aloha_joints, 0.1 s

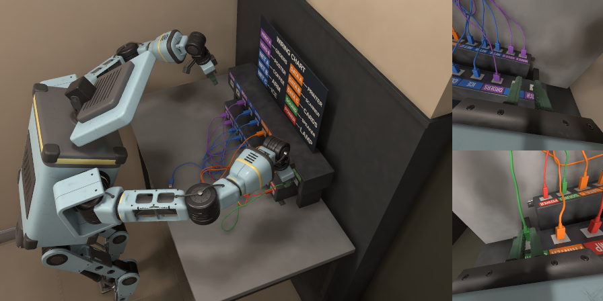R joints 122 31 -94 57 88 -79 27, 705 -294 162, 29 0 -96, 1 100 0, 11. L joints 115 38 -68 81 73 -97 40, 639 265 233, 34 0 -94, -1 100 -1, 25. Torso joints 428. Base. Camera 129 -1118 1388, 26 63 -74, 93 -37 1
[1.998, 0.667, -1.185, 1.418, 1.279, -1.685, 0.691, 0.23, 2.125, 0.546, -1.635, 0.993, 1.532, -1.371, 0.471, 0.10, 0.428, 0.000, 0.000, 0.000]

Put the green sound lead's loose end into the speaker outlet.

[1.998, 0.667, -1.185, 1.417, 1.279, -1.685, 0.690, 0.23, 2.120, 0.521, -1.631, 0.943, 1.531, -1.370, 0.446, 0.00, 0.428, 0.000, 0.000, 0.000]
